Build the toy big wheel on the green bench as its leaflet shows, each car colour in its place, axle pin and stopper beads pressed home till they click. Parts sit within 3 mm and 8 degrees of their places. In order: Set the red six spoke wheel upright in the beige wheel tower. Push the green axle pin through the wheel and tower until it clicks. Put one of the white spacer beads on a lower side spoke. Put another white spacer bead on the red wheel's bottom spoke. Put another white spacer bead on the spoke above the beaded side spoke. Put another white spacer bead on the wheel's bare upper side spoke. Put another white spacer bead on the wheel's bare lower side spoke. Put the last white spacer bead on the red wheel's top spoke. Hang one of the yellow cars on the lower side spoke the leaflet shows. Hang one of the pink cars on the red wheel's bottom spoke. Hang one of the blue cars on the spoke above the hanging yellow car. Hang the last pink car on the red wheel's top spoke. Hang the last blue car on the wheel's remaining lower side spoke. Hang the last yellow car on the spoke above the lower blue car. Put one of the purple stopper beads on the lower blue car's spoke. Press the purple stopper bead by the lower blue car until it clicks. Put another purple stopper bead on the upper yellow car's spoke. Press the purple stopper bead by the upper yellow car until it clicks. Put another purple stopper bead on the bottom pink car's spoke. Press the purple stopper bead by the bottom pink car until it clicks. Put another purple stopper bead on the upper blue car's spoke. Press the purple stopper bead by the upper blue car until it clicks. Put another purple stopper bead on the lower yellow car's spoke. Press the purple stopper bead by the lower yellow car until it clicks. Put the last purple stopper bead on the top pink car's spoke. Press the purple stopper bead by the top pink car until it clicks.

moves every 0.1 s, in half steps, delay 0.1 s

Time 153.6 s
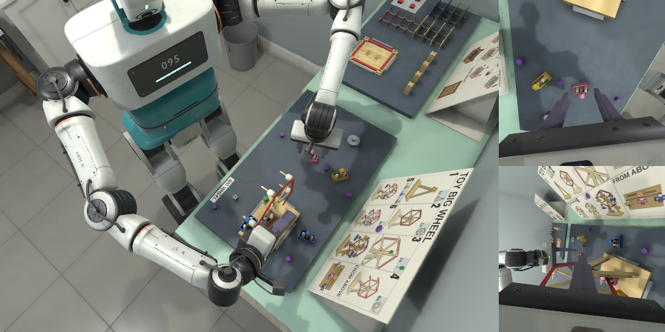C563 R516698316553550568469587461000e416666309 L537726377505598521404499527060e552634431

L500500500
hold
hold
L498516500
L498534500500498500500e500508494
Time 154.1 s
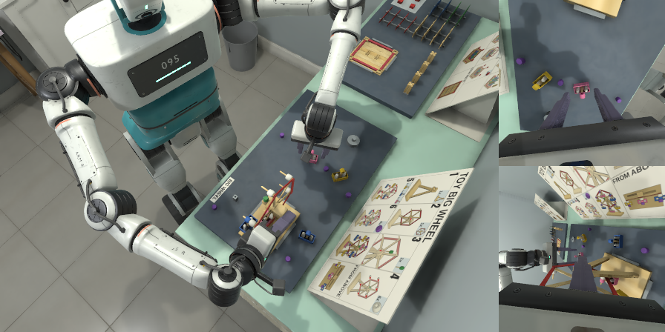C563 R516698316553550568469587461000e416666309 L537727377505598520404500527060e552635431

L500542502
L500538500
L500528500
L500518500
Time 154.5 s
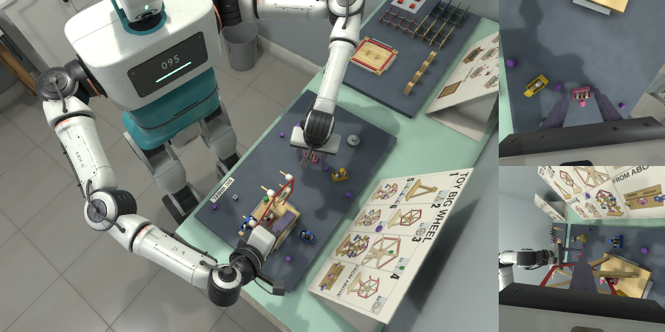C563 R516698316553550568469587461000e416666309 L537735377505598521404500526060e552638429

hold
L500502500
L500500500498500500460
L500500500498500500460
